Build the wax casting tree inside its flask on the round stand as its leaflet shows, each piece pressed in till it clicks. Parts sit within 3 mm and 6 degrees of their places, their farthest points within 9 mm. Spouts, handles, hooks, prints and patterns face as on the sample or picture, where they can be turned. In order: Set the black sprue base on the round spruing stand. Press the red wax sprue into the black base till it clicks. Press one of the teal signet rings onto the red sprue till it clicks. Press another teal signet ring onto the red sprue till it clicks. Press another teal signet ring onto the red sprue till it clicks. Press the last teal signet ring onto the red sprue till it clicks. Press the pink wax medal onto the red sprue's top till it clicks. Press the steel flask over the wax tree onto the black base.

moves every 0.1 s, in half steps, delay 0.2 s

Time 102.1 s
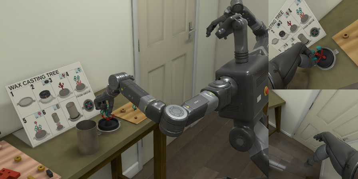C524 R628628724500600500422500562096t515488623i521606624m504606625r487607622l472604602e704633719 L465676575500600500578500437000t515465625i517449626m506456570r490459563l479461557e536648504

Lt500506499i498487498m500500503
Lt500501499i499495499r500500502
Lt500499500l500500501
Lm500500501
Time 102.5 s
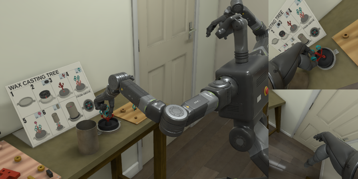C524 R628628723500600500422500562096t515488623i521606624m504606625r487607622l472604602e704633719 L465676575500600500578500437011t515471624i515435625m506456573r490459564l479461559e536648504

Li500501500
Lr500500501
L500494500i499501501
L500482500
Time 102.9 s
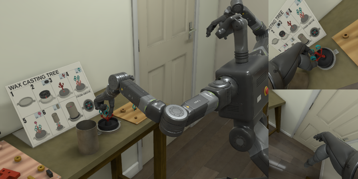C524 R628628723500600500422500562096t515488623i521606624m504606625r487607622l472604602e704633719 L465676575500600500578500437009t515470624i516436625m506456574r490459565l478461559e536648504

L505468503t500502500i499498501
L516464512
L534468523i500498500
L561480540500502500500
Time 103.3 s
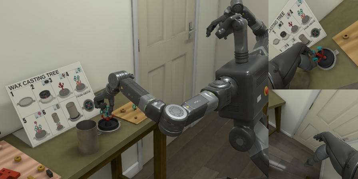C524 R628628723500600500422500562096t515488623i521606624m504606625r487607622l472604602e704633719 L466673575500600500578500437010t515471624i515436626m506456574r490459566l478461559e535648505

L584492555i500500499
L595498569500504498500
L590498580500504498500
L579498594500506500500
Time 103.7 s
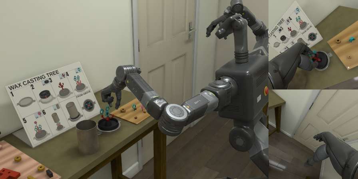C524 R628628723500600500422500562096t515488623i521606624m504606625r487607622l472604602e704633719 L478669583500600500577500436011t515472624i515435625m506456574r490459566l478461559e535648505

L563500601500506500500
L551508609e445498570
L540520607500504498500e447496574
L529542588500504500500
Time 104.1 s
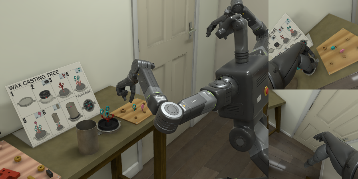C524 R628628724500600500422500562096t515488623i521606624m504606625r487607622l472604602e704633719 L493669601499600500575500434011t515472624i515435625m506456574r490459566l478461559e527648515

L519560564500504500500
L510558533
L504538512502502500500
L502518500
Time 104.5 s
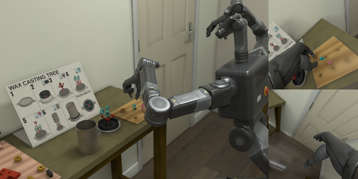C524 R628628724500600500422500562096t515488623i521606624m504606625r487607622l472604602e704633719 L498678617500600499573500432011t515472624i515435625m506456574r490459566l478461559e521649524

L502510498
L500504498
hold
hold
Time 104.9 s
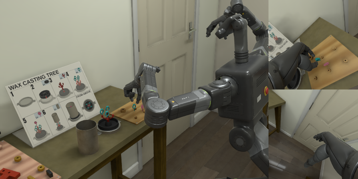C524 R628628724500600500422500562096t515488623i521606624m504606625r487607622l472604602e704633719 L498682618500600500573500432011t515472624i515435625m506456574r490459566l478461559e521650524

hold
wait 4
L498506500
L494516503
L494528503
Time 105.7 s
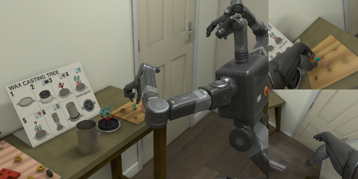C524 R628628724500600500422500562096t515488623i521606624m504606625r487607622l472604602e704633719 L498683618500600500573500432011t515472624i515435625m506456574r490459566l478461559e521650523

L498534502
L500530500
L500522500
L500512498
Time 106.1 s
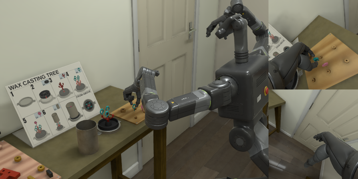C524 R628628724500600500422500562096t515488623i521606624m504606625r487607622l472604602e704633719 L497689619500600500573500432011t515472624i515435625m506456574r490459566l478461559e522652523

hold
hold
Lt500497500i500501500
Lt500495500i500504500
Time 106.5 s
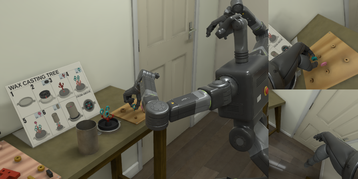C524 R628628724500600500422500562096t515488623i521606624m504606625r487607622l472604602e704633719 L497691618500600500573500432011t515472624i515435625m506456574r490459566l478461559e522653523

hold
Lt500496500i501504500
Lt500496500i501504500
Lt500496500
Lt500496500i500504500
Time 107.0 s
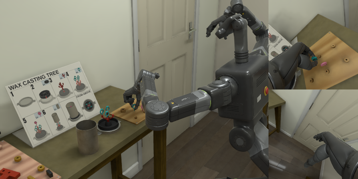C524 R628628724500600500422500562096t515488623i521606624m504606625r487607622l472604602e704633719 L497691618500600500573500432003t515466624i516440625m506456574r490459566l478461559e522653523

Lt500496500i500504500
Lt500496500i500504500
Lt499496500i500504500
L500496500t500496500i501504500
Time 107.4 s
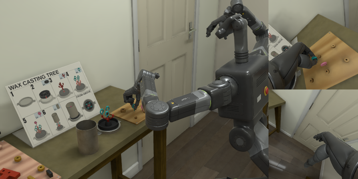C524 R628628724500600500422500562096t515488623i521606624m504606625r487607622l472604602e704633719 L497691618500600500573500432000t515461624i516445625m506456574r490459566l478461559e522653523

L500492500t500497499i501503499m500500499r500500499
L500484500m500500498r500500498l501500499
L500470498t500496499i500504499m500500497r500500497l501500498
L499458496
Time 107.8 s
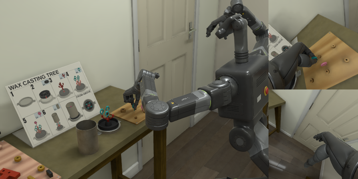C524 R628628724500600500422500562096t515488623i521606624m504606625r487607622l472604602e704633719 L497690619500600500573500432000t515459625i517447626m506456574r490459566l478461559e522652523

L497460494l500500498
L497472492m500500499r500500499
L497486494
L497492496
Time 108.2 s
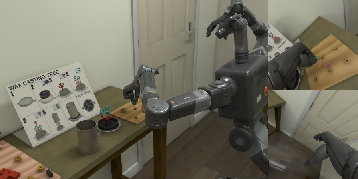C524 R628628724500600500422500562096t515488623i521606624m504606625r487607622l472604602e704633719 L497683618500600500573500432000t515460625i516447626m506456571r490459563l479461557e521651523

hold
hold
L494494489
L486490476
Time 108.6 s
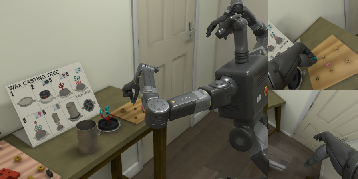C524 R628628724500600500422500562096t515488623i521606624m504606625r487607622l472604602e704633719 L496682617500600500573500432000t515460625i516447626m506456571r490460563l479461556e522651523

L470482454500496500500
L459476436500494500500
L446470422500492502500
L443470414500492502500
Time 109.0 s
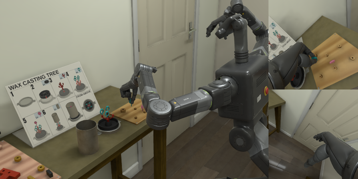C524 R628628724500600500422500562096t515488623i521606624m504606625r487607622l472604602e704633719 L491679610500600500574500433000t515460625i516447626m506456571r490460563l479461556e525650518

L441470413500492502500
L443472412500492500500
L444476418500492500500
L449482423498492500500
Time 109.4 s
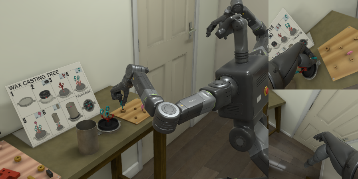C524 R628628724500600500422500562096t515488623i521606624m504606625r487607622l472604602e704633719 L480674594499600500578501437000t515460625i516447626m506456571r490460563l479461556e531649510

L465490447
L481498469500496502500
L492502489
L495502493
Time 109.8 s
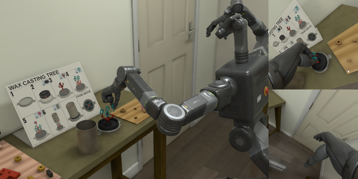C524 R628628723500600500422500562096t515488623i521606624m504606625r487607622l472604602e704633719 L472672582499600500580501440000t515460625i516447626m506456571r490460563l479461556e534648506

L497502496
L497502496
Lt501495499
hold
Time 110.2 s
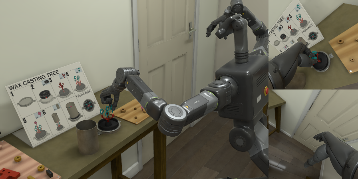C524 R628628724500600500422500562096t515488623i521606624m504606625r487607622l472604602e704633719 L472672581498600500580502440000t515460625i516447626m506456571r490460563l479461556e535648505

hold
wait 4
L502498502
hold
hold
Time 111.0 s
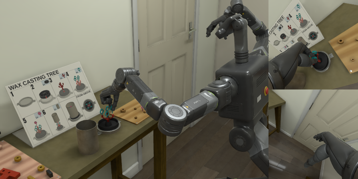C524 R628628724500600500422500562096t515488623i521606624m504606625r487607622l472604602e704633719 L471673581498600500580501440000t515460625i516446626m506456571r490460563l479461556e535648505

hold
L500502500500498498500
L502506500499498496500
L502508500499498496500
L502506500
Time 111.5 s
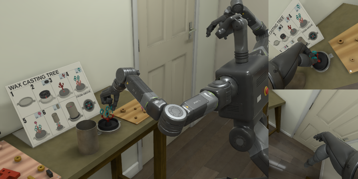C524 R628628724500600500422500562096t515488623i521606624m504606625r487607622l472604602e704633719 L472673581499600500581501441000t515460625i516446626m506456571r490460563l479461556e535648506

L500506500
L500508498
L500510498
L500510500
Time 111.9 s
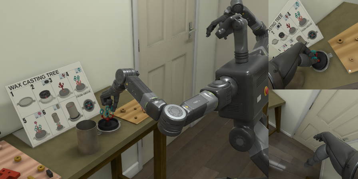C524 R628628724500600500422500562096t515488623i521606624m504606625r487607622l472604602e704633719 L472675581501600500581500441000t515460625i516446626m506456571r490460563l479461556e535649505

hold
L502502502
hold
L500502500
